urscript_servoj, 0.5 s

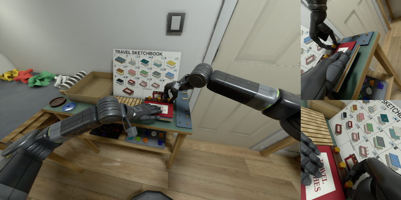R joints 100 36 -85 93 79 -58 23, 589 -67 877, -1 6 -100, 79 62 3, 8, tips 9 37 123, 25 59 125, 6 60 125, -10 40 58, -21 40 53. L joints 66 41 -57 126 54 -72 26, 453 55 832, 9 -8 -99, -67 73 -12, 30, tips 56 -104 75, 27 -143 96, 4 -153 102, -18 -145 98, -40 -123 85. Torso joints 172. Base. Head 4 33. Camera 170 6 1258, 73 6 -68, 7 -100 -1
servoj([1.7472, 0.6237, -1.4876, 1.6253, 1.3740, -1.0042, 0.4059]) # right
rq_move(233) # right
set_thumb([0.009, 0.037, 0.123]) # right
set_index([0.025, 0.059, 0.125]) # right
set_middle([0.006, 0.060, 0.125]) # right
set_ring([-0.010, 0.040, 0.058]) # right
set_little([-0.021, 0.040, 0.053]) # right
servoj([1.1583, 0.7115, -0.9901, 2.1935, 0.9487, -1.2629, 0.4548]) # left
rq_move(176) # left
set_thumb([0.056, -0.104, 0.075]) # left
set_index([0.027, -0.143, 0.096]) # left
set_middle([0.004, -0.153, 0.102]) # left
set_ring([-0.018, -0.145, 0.098]) # left
set_little([-0.040, -0.123, 0.085]) # left
set_torso([0.172])
set_base([0.000, 0.000, 0.0000])
set_head([0.0678, 0.5713])

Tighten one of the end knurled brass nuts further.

servoj([1.7982, 0.5930, -1.5467, 1.6864, 1.1856, -1.1014, 0.8425]) # right
rq_move(255) # right
set_thumb([0.023, 0.058, 0.115]) # right
set_index([0.021, 0.046, 0.120]) # right
set_middle([0.005, 0.052, 0.121]) # right
set_ring([-0.011, 0.042, 0.056]) # right
set_little([-0.021, 0.041, 0.051]) # right
servoj([1.1745, 0.6940, -1.0092, 2.1641, 0.9801, -1.3083, 0.4493]) # left
rq_move(216) # left
set_index([0.027, -0.143, 0.097]) # left
set_middle([0.005, -0.133, 0.120]) # left
set_ring([-0.018, -0.144, 0.098]) # left
set_little([-0.040, -0.122, 0.086]) # left
set_base([0.000, 0.000, -0.0005])
